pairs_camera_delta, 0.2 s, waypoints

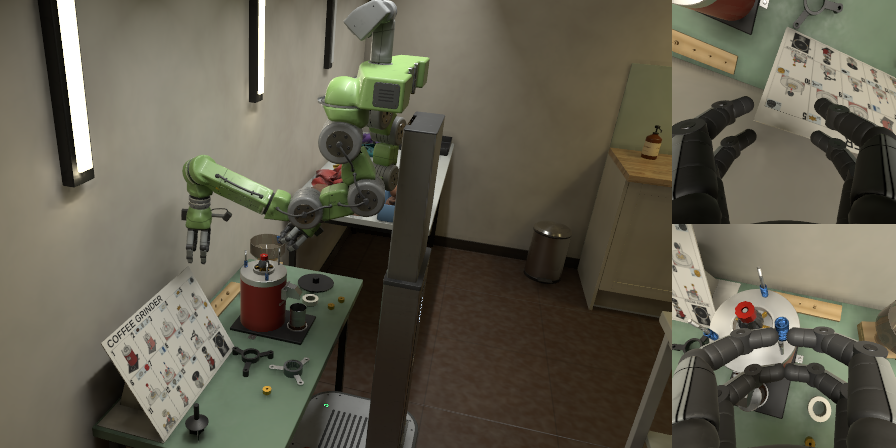R -175 66 1866, -75 60 27, 0 -40 91, 6, tips 19 -12 132, 18 10 131, -18 7 130, -18 -7 130. L -400 85 1644, -12 91 39, 9 40 -91, 57, tips 19 36 147, 18 -37 147, -18 -37 147, -18 37 147. Base. Camera 1811, 7 -92 -40

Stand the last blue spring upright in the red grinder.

R: position x=+2 y=+10 z=+3 rotation rx=+0.0 ry=-2.0 rz=-0.1 grip=-6 thumb thumb_x=+0 thumb_y=+3 thumb_z=-2 index index_x=+0 index_y=-4 index_z=-2 middle middle_x=+0 middle_y=-1 middle_z=+0 ring ring_x=+0 ring_y=+2 ring_z=-1 | L: position x=+0 y=+0 z=+0 grip=+1 thumb thumb_x=+0 thumb_y=+0 thumb_z=+0 index index_x=+0 index_y=+0 index_z=+0 middle middle_x=+0 middle_y=+0 middle_z=+0 ring ring_x=+0 ring_y=+0 ring_z=+0 | base forward=+0 left=+0 turn_left=+0.0
